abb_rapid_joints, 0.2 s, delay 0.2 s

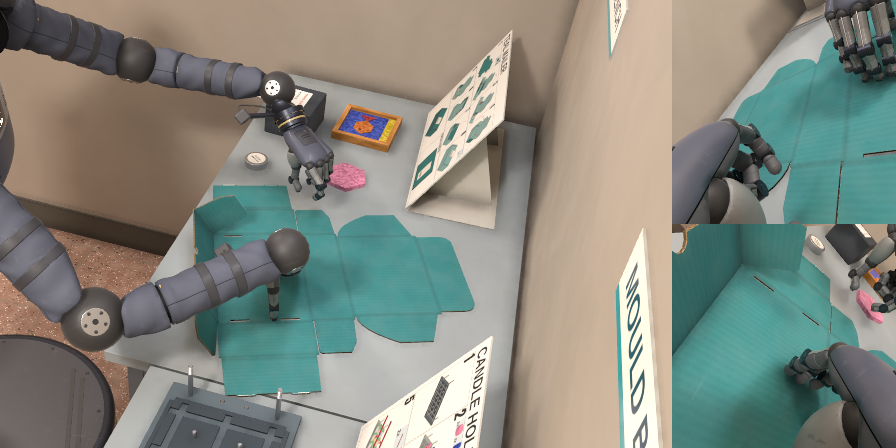R joints 42 27 -31 73 74 -82 -63, 579 -169 775, 3 3 -100, 14 99 3, 96, tips 15 -12 122, 21 105 124, 4 106 125, -13 107 122, -28 104 102. L joints 57 22 -52 61 85 -54 -43, 672 67 815, 10 -20 -97, -47 85 -23, 27, tips 15 -17 113, 16 -76 112, 6 -44 72, -10 -41 64, -21 -40 58. Torso joints 630. Base. Camera 375 -1282 1838, 21 76 -62, 98 -18 11
T_ROB_R: MoveAbsJ [42.0,27.0,-31.3,73.4,74.3,-81.7,-62.9], vmax, fine, tool0;
T_ROB_R: g_MoveTo 96.0;
T_ROB_R: Set_thumb [15.1,-11.9,122.2];
T_ROB_R: Set_index [21.0,105.5,123.9];
T_ROB_R: Set_middle [4.0,106.0,125.5];
T_ROB_R: Set_ring [-12.5,106.7,121.6];
T_ROB_R: Set_little [-28.1,104.4,102.2];
T_ROB_L: MoveAbsJ [57.1,21.7,-52.4,60.8,84.5,-53.8,-43.4], vmax, fine, tool0;
T_ROB_L: g_MoveTo 27.4;
T_ROB_L: Set_thumb [15.2,-17.2,112.8];
T_ROB_L: Set_index [15.6,-75.7,112.4];
T_ROB_L: Set_middle [5.9,-43.7,72.4];
T_ROB_L: Set_ring [-10.1,-40.5,64.3];
T_ROB_L: Set_little [-21.3,-39.5,58.2];
Set_torso [630.0];
Set_base [0.0,0.0,0.0];

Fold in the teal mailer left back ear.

T_ROB_R: MoveAbsJ [41.8,25.8,-32.7,69.8,73.1,-81.2,-64.5], vmax, fine, tool0;
T_ROB_R: Set_thumb [14.8,-7.4,122.9];
T_ROB_R: Set_middle [2.9,109.3,127.0];
T_ROB_L: MoveAbsJ [57.7,14.3,-50.2,43.5,87.8,-52.4,-57.9], vmax, fine, tool0;
T_ROB_L: g_MoveTo 35.3;
T_ROB_L: Set_thumb [15.3,-12.3,111.3];
T_ROB_L: Set_index [15.2,-80.8,111.9];
T_ROB_L: Set_middle [5.9,-43.7,74.4];
T_ROB_L: Set_ring [-10.1,-40.6,66.3];
T_ROB_L: Set_little [-20.7,-39.5,59.2];
Set_torso [628.5];
Set_base [0.1,0.0,0.0];
